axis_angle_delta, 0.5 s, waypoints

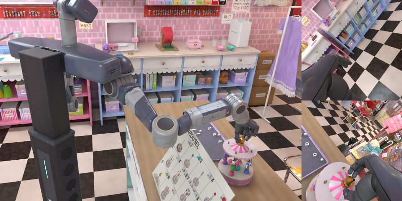R 340 -684 203, 0 0 -100, 91 -40 0, 35, tips 15 22 124, 23 72 125, 6 72 126, -10 41 66, -21 39 60. L 410 368 219, 0 0 -100, -92 -39 1, 96, tips 15 12 123, 21 -106 124, 4 -106 125, -13 -107 122, -28 -104 102. Base. Camera -703 -842 858, 77 47 -44, 53 -85 3

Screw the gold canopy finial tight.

right position: 0.1 0.0 0.0; rotation: -0.01 -0.03 1.00 20.9; gripper: 3.5; thumb: 0.0 0.1 0.0; index: 0.0 0.0 0.0; middle: 0.0 0.0 0.0; little: 0.0 0.0 0.0
left position: 0.0 0.0 0.0
base: 0.0 0.0 0.0
